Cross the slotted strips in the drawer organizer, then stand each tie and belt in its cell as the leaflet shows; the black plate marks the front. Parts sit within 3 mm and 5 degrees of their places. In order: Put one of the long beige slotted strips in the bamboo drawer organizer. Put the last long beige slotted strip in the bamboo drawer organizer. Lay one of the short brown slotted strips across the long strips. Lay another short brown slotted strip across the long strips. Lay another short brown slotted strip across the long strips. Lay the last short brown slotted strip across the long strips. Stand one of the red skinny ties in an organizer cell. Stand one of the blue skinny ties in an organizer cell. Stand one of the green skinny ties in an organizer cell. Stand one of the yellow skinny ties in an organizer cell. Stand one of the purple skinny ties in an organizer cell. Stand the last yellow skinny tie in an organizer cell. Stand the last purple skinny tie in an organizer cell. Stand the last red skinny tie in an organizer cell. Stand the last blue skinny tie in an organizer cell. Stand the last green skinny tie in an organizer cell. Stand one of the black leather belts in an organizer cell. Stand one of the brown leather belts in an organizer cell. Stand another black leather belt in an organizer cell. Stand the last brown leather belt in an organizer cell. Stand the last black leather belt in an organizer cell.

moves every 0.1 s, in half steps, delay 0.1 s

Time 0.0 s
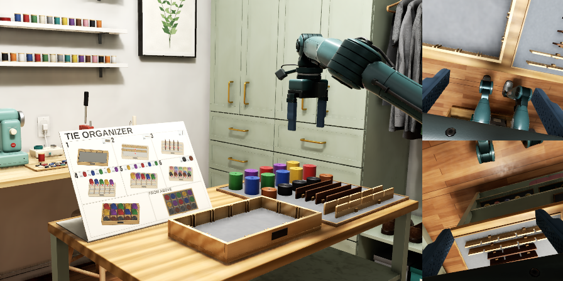C509 R657540572500600500424500435110e725497603 L564538561499600500576500565110e571497488

hold
B502501504
B507505513
B514510526
B521515538
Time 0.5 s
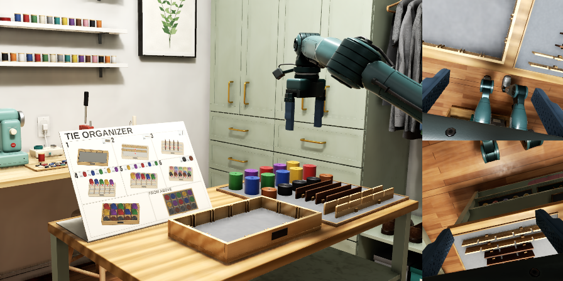C509 R653540572500600500425500433110e722497604 L560538559499600500575501566110e570497486

B527520550
B531524559
B535527567
B537529572
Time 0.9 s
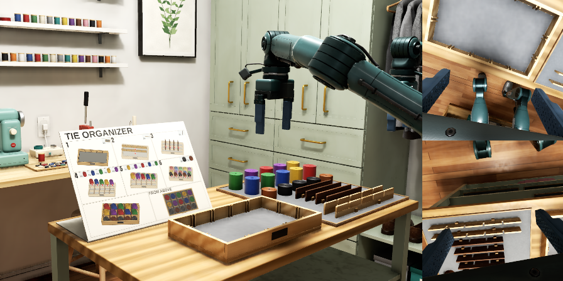C509 R625540569500600500437500422110e692497611 L535538541499600500563500577110e558497473

B539531575
B539531576
B538530575
B537529571
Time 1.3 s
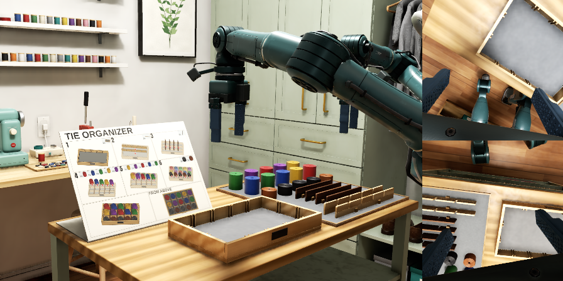C509 R587540557501600500456500410110e644497613 L506539510499600500544500590110e544497448

B534526565
B529523556
B524518546
B518513535
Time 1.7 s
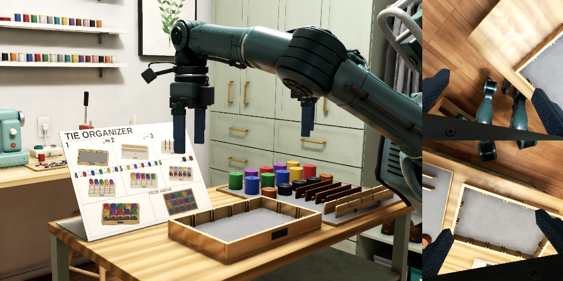C509 R559540540501600500474500404110e601497605 L488539479499600500527500596110e536497424

B512508523
B505504510
hold
hold
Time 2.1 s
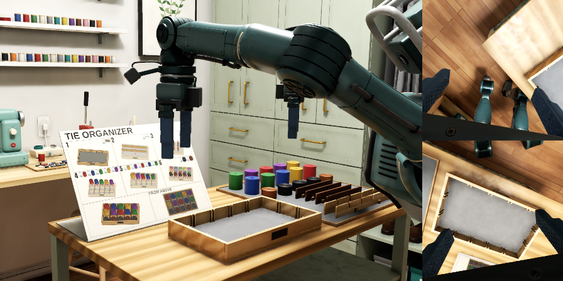C509 R551540534501600500479500402110e586497600 L483539469499600500521500598110e535497415

hold
hold
hold
hold
hold
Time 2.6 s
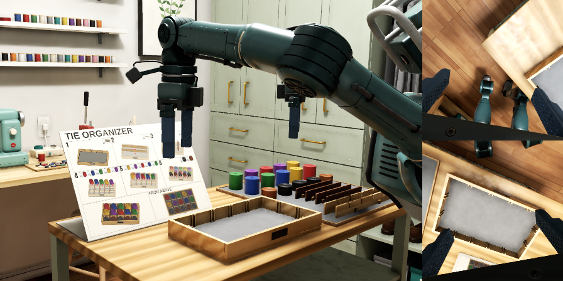C509 R551540535501600500479500402110e587497600 L484538469499600500521500598110e535497415

R500510500e500510500 L500510500e500510500
R500526500e500526500 L500526500e500526500
R500540500e500540500 L500540500e500540500
R500546500e500544500 L500546500e500544500
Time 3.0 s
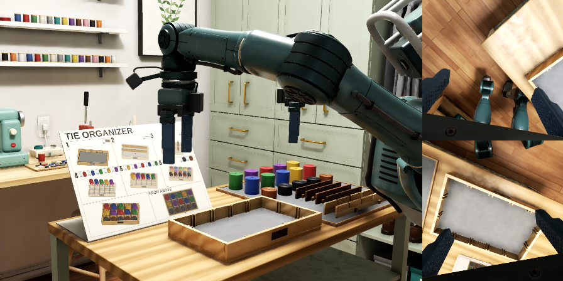C509 R551544535501600500479500402110e586500600 L484542469499600500521500598110e535499415

R500544500e500544500 L500544500e500544500
R500534500e500538500 L500534500e500538500
R500518500e500522500 L500518500e500522502
hold
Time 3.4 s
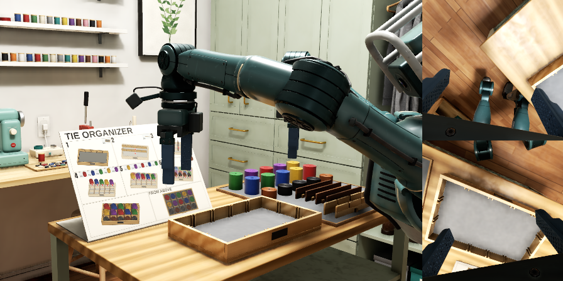C509 R551553535501600500479500402110e586509600 L484551469499600500521500598110e535508415

L500500500
hold
hold
R507508509500508500460
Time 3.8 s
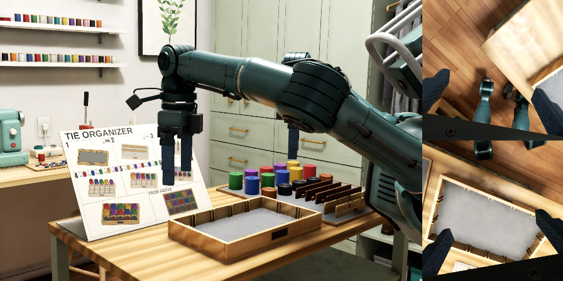C509 R551553534501600500479500402110e586510600 L484551469499600500521500598110e535509415

R516516521500516500460
R525526532500526500460
R532534541500532500460
R537536545500536500460
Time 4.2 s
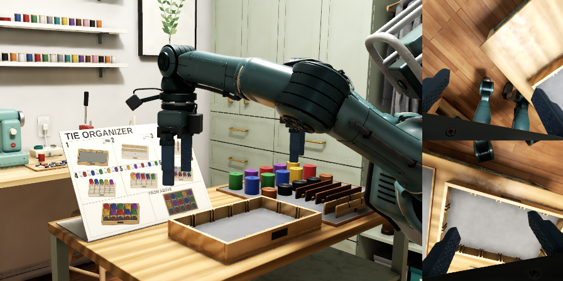C509 R555557540501600500465500406087e590512604 L484551469499600500521500598110e535509415

R537536545500538500460
R537536545500538500460e556528533
R537536545500536500460e557530530
R537534545500536500467
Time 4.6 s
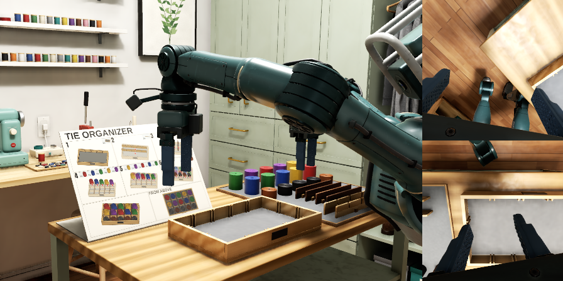C509 R563565550500600500440500420051e602518612 L484551469499600500521500598110e535509415

R537534545500536498500
R537534545500536498500
R537534547500538500500
R535530551502538500500
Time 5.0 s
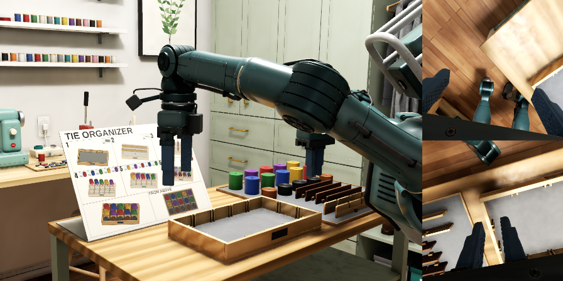C509 R571572559500600499421500439022e614528619 L484551469499600500521500598110e535509415

R533526553502536500500
R530520557500536500500
R528516562500538500500
R528512563500538498500
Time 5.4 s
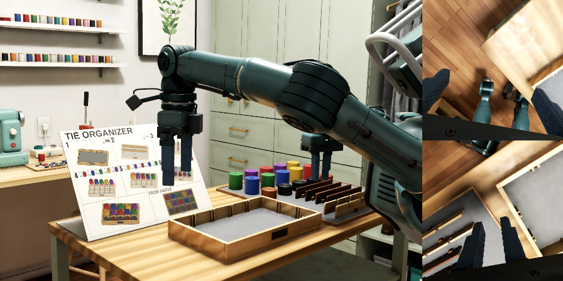C509 R578577572500600499407500464022e630541621 L484551469499600500521500598110e535509415

R528510563500536498500
R530508561502536500500
R536506555502536500500e553556483
R541506548500538500500e554544477
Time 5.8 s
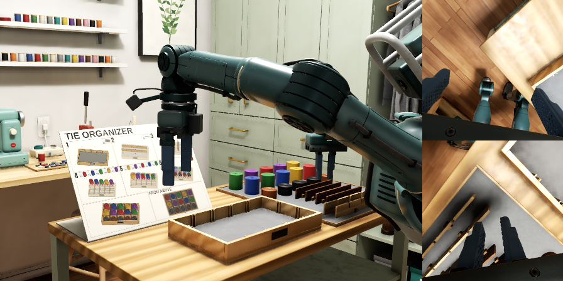C509 R584579585500600500400500491022e644553619 L484551469499600500521500598110e535509415

R545506544500538500500e563520472
R552506537502536498500e573508469
R557504530502536498500e573504463
R559504526502538500500e574500454
